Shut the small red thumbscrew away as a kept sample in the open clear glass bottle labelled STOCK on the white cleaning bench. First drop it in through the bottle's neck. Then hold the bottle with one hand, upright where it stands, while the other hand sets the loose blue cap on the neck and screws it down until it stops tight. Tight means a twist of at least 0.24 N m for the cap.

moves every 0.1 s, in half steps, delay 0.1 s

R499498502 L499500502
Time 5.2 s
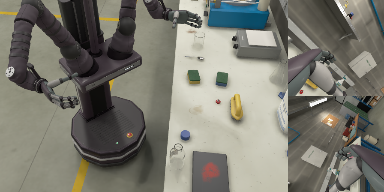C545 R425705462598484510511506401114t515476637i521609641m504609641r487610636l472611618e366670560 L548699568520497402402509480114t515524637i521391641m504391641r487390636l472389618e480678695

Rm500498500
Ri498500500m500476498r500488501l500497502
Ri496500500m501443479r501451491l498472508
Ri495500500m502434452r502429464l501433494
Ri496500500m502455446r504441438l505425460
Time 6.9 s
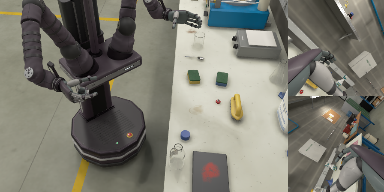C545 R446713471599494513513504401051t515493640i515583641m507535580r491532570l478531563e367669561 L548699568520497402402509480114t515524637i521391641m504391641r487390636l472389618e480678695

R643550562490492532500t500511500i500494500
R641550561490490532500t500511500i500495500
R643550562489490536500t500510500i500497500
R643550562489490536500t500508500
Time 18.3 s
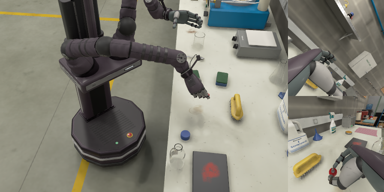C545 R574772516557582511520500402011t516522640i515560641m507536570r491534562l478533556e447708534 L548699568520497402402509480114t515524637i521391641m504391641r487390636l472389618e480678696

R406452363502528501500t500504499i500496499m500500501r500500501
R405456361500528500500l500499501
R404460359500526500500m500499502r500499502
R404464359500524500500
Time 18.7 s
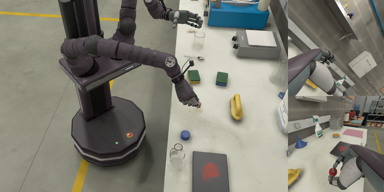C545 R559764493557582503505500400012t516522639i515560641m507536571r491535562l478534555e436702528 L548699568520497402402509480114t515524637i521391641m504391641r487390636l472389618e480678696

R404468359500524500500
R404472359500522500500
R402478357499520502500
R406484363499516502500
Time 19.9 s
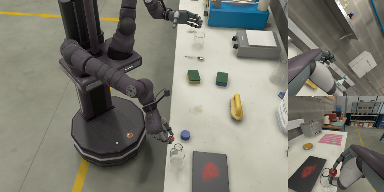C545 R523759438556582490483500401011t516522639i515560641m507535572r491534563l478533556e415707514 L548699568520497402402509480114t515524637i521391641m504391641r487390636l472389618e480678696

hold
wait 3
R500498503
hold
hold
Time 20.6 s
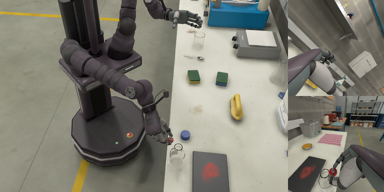C545 R522760437556582490483499401011t516522639i515560641m507535572r491534563l478533556e415707514 L548699568520497402402509480114t515524637i521391641m504391641r487390636l472389618e480678696

hold
R499500502
R506502499
R514504498
R526508494
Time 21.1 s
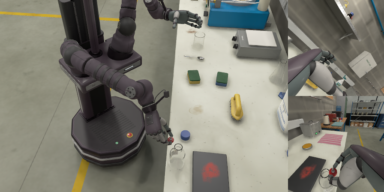C545 R523760437557582490483499401011t516522639i515560641m507535572r491534563l478533556e415707514 L548699568520497402402509480114t515524637i521391641m504391641r487390636l472389618e480678696

R533514491
R536520491
R532526493
R523526495
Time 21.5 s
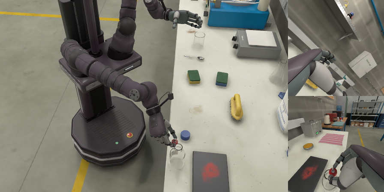C545 R528762436556582490484500401011t516522639i515560641m507535572r491534563l478533556e421712514 L548699568520497402402509480114t515524637i521391641m504391641r487390636l472389618e480678696

R515524496
R508520499
R501514498
R499508502
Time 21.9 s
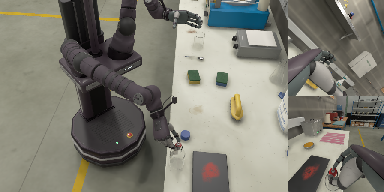C545 R531767435556582490483500401011t516522639i515560641m507535572r491534563l478533556e425716513 L548699568520497402402509480114t515524637i521391641m504391641r487390636l472389618e480678696

hold
hold
hold
Rt500502500i500498499
Rt500499500i500499500
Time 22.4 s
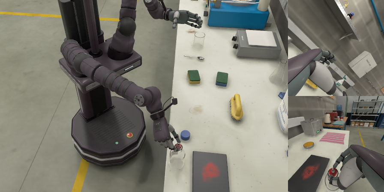C545 R531768435556582490483499401011t516522639i515560641m507535572r491534563l478533556e425716513 L548699568520497402402509480114t515524637i521391641m504391641r487390636l472389618e480678696

Rt500498500i500502500
Rt500496500i500504500
Rt500492500i500511500m500500502r500499502l500499502
Rt500494500i500509500m500500505r500499504l500499504
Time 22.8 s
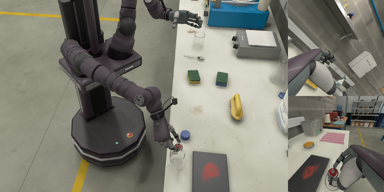C545 R531768435556582490483499401015t515519639i515562641m507535572r491534563l478533556e425716513 L548699568520497402402509480114t515524637i521391641m504391641r487390636l472389618e480678696

Rm500500506r500499505l500499505
Ri501501500m500500505r500499504
Rm500500503r500499503l500500503
Ri500499500m500500502
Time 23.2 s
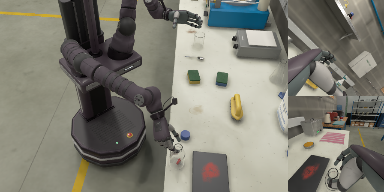C545 R531768435556582490483499401025t515513639i515571641m507535578r491533568l478532561e425716513 L548699568520497402402509480114t515524637i521391641m504391641r487390636l472389618e480678696

Rr500500501
hold
hold
hold
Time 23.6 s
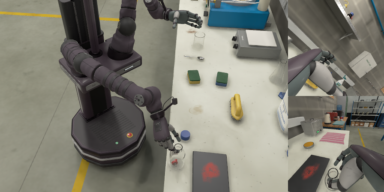C545 R531768435556582490483499401025t515513639i515570641m507535580r491532570l478532563e425716513 L548699568520497402402509480114t515524637i521391641m504391641r487390636l472389618e480678696

hold
hold
hold
hold
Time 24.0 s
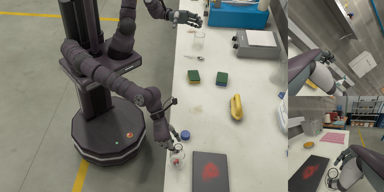C545 R531768435556582490483499401025t515513639i515570641m507535580r491532570l478532563e425716513 L548699568520497402402509480114t515524637i521391641m504391641r487390636l472389618e480678696

hold
R499480512501498498500t499490500i500511500
R499462526501496498500t499478500i500523500
R498448555501490496500t500479500i500522500
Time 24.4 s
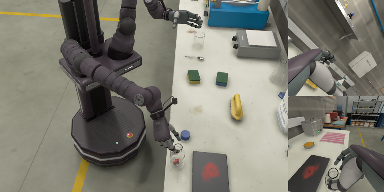C545 R531767436557582491484500401033t515508640i515576641m507535580r491532570l478532563e425716513 L548699568520497402402509480114t515524637i521391641m504391641r487390636l472389618e480678696

R495452583500484493500t500486500e452434515
R495484607501474488500
R495522621500468486500
R494568619502464484500
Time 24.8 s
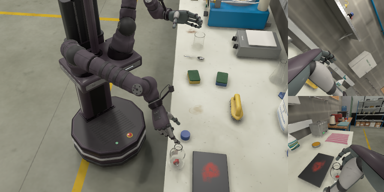C545 R532761449561579496494500400061t515489640i515594641m507535580r491532570l478532563e418706515 L548699568520497402402509480114t515524637i521391641m504391641r487390636l472389618e480678696

R498594606503462482500
R501608584502466484500
R505608565502472487500
R508596545501480491500
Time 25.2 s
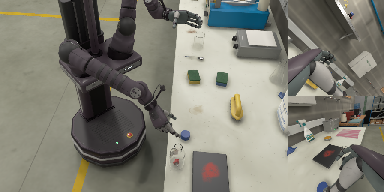C545 R532775466568573509513500401061t515489640i515594641m507535580r491532570l478532563e410703515 L548699568520497402402509480114t515524637i521391641m504391641r487390636l472389618e480678696

R508580530
R507558517
R506540509
R504522505
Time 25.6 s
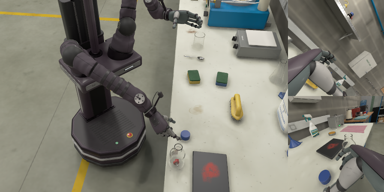C545 R534788471569571514520500402061t515489640i515594641m507535580r491532570l478532563e414706514 L548699568520497402402509480114t515524637i521391641m504391641r487390636l472389618e480678696

hold
R499502502
hold
hold
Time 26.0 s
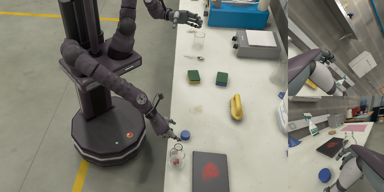C545 R534790471569571514520500402061t515489640i515594641m507535580r491532570l478532563e415707514 L548699568520497402402509480114t515524637i521391641m504391641r487390636l472389618e480678696

hold
Ri501501500m500500501
Rt500497500i503505500m499501514
Rt500492499i505510500m498512537
Rt500488498i507513500m499552555
Rt501491498i506510499m500563543
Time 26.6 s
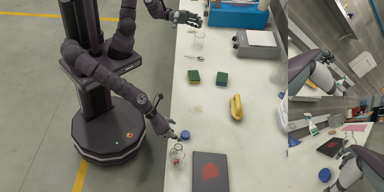C545 R534790472569571514520500402068t515486640i518599641m506536597r491532570l478532563e416707514 L548699568520497402402509480114t515524637i521391641m504391641r487390636l472389618e480678696

Rt501494499i504505500m502550520
Rm501527502
Rm501514500
hold
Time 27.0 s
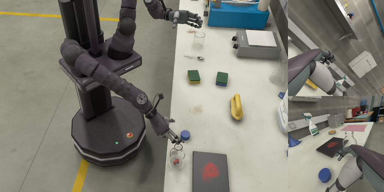C545 R534790471569571514520500402114t515475637i524609641m506600640r491532570l478532563e416707514 L548699568520497402402509480114t515524637i521391641m504391641r487390636l472389618e480678696

R502500501t499510503i500488500m500487501
R506504502t499511502m500487500
R512508504t500513501i500489499m500488500
R517514504t500512500i500489500m500488500
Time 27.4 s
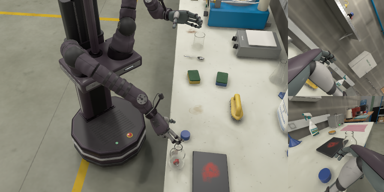C545 R535791471569571514520500402100t515483640i524599641m506596641r491532570l478532563e416708514 L548699568520497402402509480114t515524637i521391641m504391641r487390636l472389618e480678696

R520518507t500512500i500488500m500488500
R523520506t500513500i500488500m500488500
R525522506t500507500i500490500m500495500
R527526507t500505500i500495500m500496500
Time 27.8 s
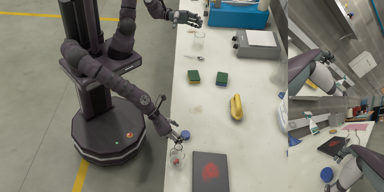C545 R538793472569571514520500402071t515499640i524586641m506583640r491532570l478532563e419710514 L548699568520497402402509480114t515524637i521391641m504391641r487390636l472389618e480678696

R525524506t500500501i500499500m500499500
R523524506t500506500i500498499m500496499r500500499l500500499
R518520503t500501500i500498500m500499500r501500500l500499500
R512518504t500508499i499494499m500495499r500500498l500500498
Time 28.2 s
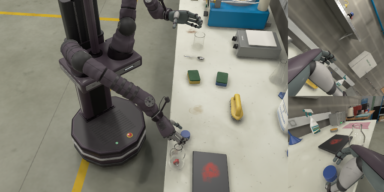C545 R542798473569571514520500402062t515503640i524581640m506579640r491532570l478532562e423714513 L548699568520497402402509480114t515524637i521391641m504391641r487390636l472389618e480678696

R509512504t500499500i500500501m500501501r500500501l500500501
R507510505
hold
R502502501i500501500
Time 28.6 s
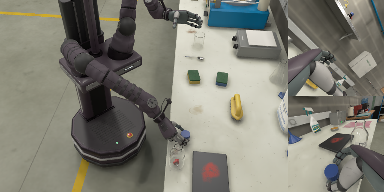C545 R545801473569571514520500402057t515506640i524578641m506578641r491532570l478532563e426717513 L548699568520497402402509480114t515524637i521391641m504391641r487390636l472389618e480678696

Rm500501500
hold
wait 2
Rt500505500i500495500m500496500
Rm500495500
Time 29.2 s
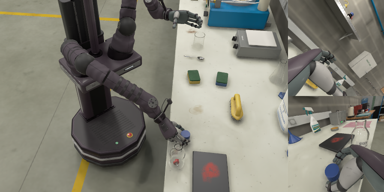C545 R545801473569571514520500402059t515505640i524579641m506578640r491532570l478532563e426717513 L548699568520497402402509480114t515524637i521391641m504391641r487390636l472389618e480678696

Ri500495500
Ri500494500m500495500
Rt500501500i500494500m500495500
Rt500502500i500494500m500495500
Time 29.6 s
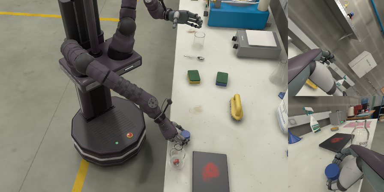C545 R545801473569571514520500402047t515510640i524572641m507572640r491532570l478532563e426717513 L548699568520497402402509480114t515524637i521391641m504391641r487390636l472389618e480678696

Rt500503499i500494499m500495500
Rt500498499i500499499m500495500
Rt500498500m500495500
Rt500504500i500498500m499499500
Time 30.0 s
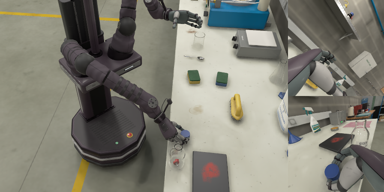C545 R545801473569571514520500402044t515509639i524568640m507567640r491532570l478532563e426717513 L548699568520497402402509480114t515524637i521391641m504391641r487390636l472389618e480678696

Rt500514499i499494499m499498499r500501497l500500497
Rt501521497i499491498m499495497r500500496
Rt501520497i499490497m500493497r500500496l500500497
Rt502520497i499488497m500491497r500500496l500501497
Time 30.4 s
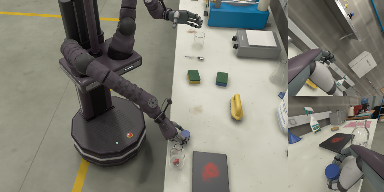C545 R545801473569571514520500402041t515512639i524567641m506567640r491532567l478532560e426717513 L548699568520497402402509480114t515524637i521391641m504391641r487390636l472389618e480678696

Rt501516498i499490498m500492498r500501496l500501497
Rt501513499i499491498m500493498l500501497
Rr500501497l500501497
Rr500501497l500501497
Rt502515498i498492498m499494498r500501497l500501497
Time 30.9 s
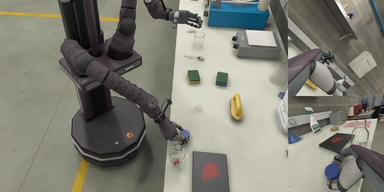C545 R545801473569571514520500402041t515511640i524567641m507567640r491533562l478533556e426717513 L548699568520497402402509480114t515524637i521391641m504391641r487390636l472389618e480678696

R497492500 L500496490503502500500t500496502i500505500m500505500r500505500l500504502
R497480500r500501498l499501498 L504492466507504497500
R497462498 L507490434513508495500i500505500m500505500r500505500
R497446498501498498500 L512490403520512492500t500494501i500505500m500505500r500505500l500505501
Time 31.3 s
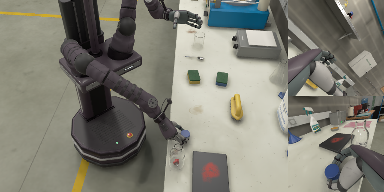C545 R545800473569571514520500402041t515511640i523567641m506567640r491535559l478534553e426717513 L548699566519498402402510481112t515522638i521395641m504395640r487394636l472392620e480677694

R495434494501496498500t501514498r500501499l500501499 L513496377525514493500t500497501i500501500m500501500r500505500
R491426489500494500500 L514502356529518494500t500490503i500504501m500502500
R487420481500492500500 L511514343529520494500t500499500i500501500
R483420476500492500500t501515498i499491497 L508524339529522494500t500491501i500505500m500503500
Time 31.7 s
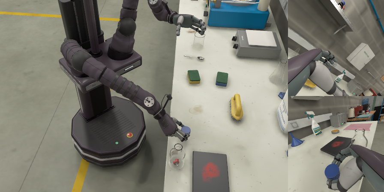C545 R545791472569571515521500402041t515511639i523567641m506567640r491536558l477536552e422713513 L550699548511510401402515490103t515516640i521398641m504398640r488399636l472397621e487670679

R481418472501490498500 L504536339526524494500t500486502i500508500m500505500
R479420468501490498500 L502546342525524496500t500480503i500511501m500506500
R475424463500488500500i499491498 L499558345524524497500t500508498i500497500m500499500
R473428459500488500500t501517498m500493498 L498566351521524498500m500497500
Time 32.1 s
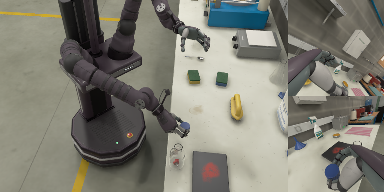C545 R542778468568571518526500403041t515511639i524567640m506567640r491536557l477536551e413715509 L551705521499526403402519506080t515500643i521407641m504403640r488400636l472397621e495667655

R471432455498488499500t501519497i499489497m500492497 L495576354519524501500m500497500
R469436451500488497500t501517498i499490497m500493498 L493584361516524502500
R467442447501488498500t501515498i499491497m500494498 L492594367515524503500
R464444443501488498500t501514498 L490602373515524503500t500501500
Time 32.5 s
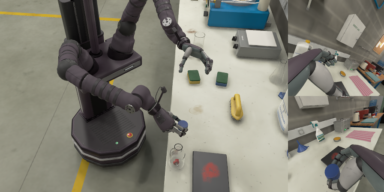C545 R538767461567571522532500405040t515511639i524567641m506567640r491536557l477536551e406720505 L550718497485537408404517522099t515515640i521401641m504400640r488400636l472397621e502670632

R463452442500488500500i499492498 L489608377514524505500
R461458438500490500500 L489616384511524505500
R460466435500490500500 L489622391510524507500
R459474434500492500500 L490630400506522509500
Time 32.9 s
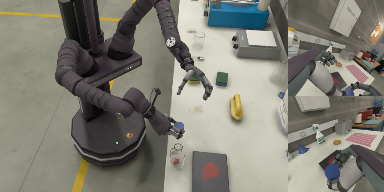C545 R531759451565571527538500407041t514511639i524567641m506567640r491536557l477536551e404727503 L547735476472544415408513537101t515516640i521401641m504400640r488400636l472397621e509681611

R458484431500492500500 L489636409506520509500
R456498430500492500500 L489642419503520510500
R459508434 L491640430502518511500
R463518442 L493634444500516510500
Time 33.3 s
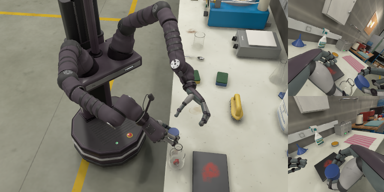C545 R524756440564571530542500409041t514511639i524567641m506567640r491536557l477536551e406733502 L544758460459546421413507549101t515516640i521401641m504400640r488400636l472397621e518699596

R469522454498498499500 L496616458500512510500
R475524465 L495598472499508509500
R482520477 L498574482498506506500
R489516485 L500556490
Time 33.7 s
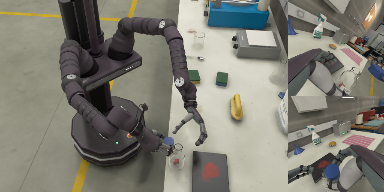C545 R519759430563571531544500410041t514511639i524567641m506567640r491536557l477536551e409739501 L542778451450544426417501556101t515516640i521401641m504400640r488400636l472397621e526719589

R493510493 L501534496499502502500
L498518499
L499506502499500502500
R498498503
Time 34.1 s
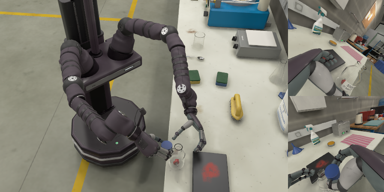C545 R518762428563571531544500410041t514511639i524567641m506567640r491536557l477536551e410741501 L542786450448543426418500558101t515516640i521401641m504400640r488400636l472397621e528727587

hold
hold
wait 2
L498496503
L497494505
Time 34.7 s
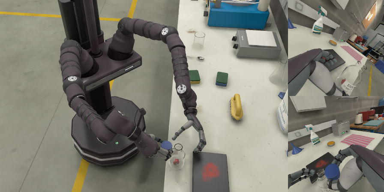C545 R517762428563571531544500410041t514511639i524567641m506567640r491536557l477536551e410741501 L542786450448542426418500558101t515516640i521401641m504400640r488400636l472397621e528727587

hold
Ri498491497m500495498
hold
hold
L496502495t500495500i500504500m500505500r500505500l500505500
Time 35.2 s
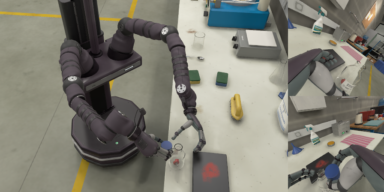C545 R517762428563571531544500410041t514511639i523567640m506567640r491536557l477536551e410741501 L542786450448542426418500558101t515516640i521401641m504400640r488400636l472397621e528727588

L491506489
L483512478t500495500i500504500m500505500r500505500l500504500
L479516471t500495500i500504500m500505500r500505500l500504500
L475516463i500504500l500504500
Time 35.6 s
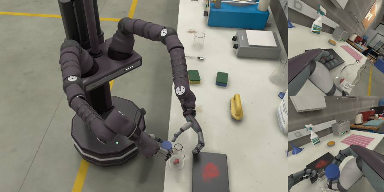C545 R517762428563571531544500410041t514511639i523567640m506567640r491536557l477536551e410741501 L540787447448542426418500558090t515510640i521405641m504406640r488405636l472403621e527728586

L468516458t500497500i500504500m500503500
L468512458t500494501i500503500m500502500
L471510462t500501500i500500499m500501500
L476504468t500501500i500501500
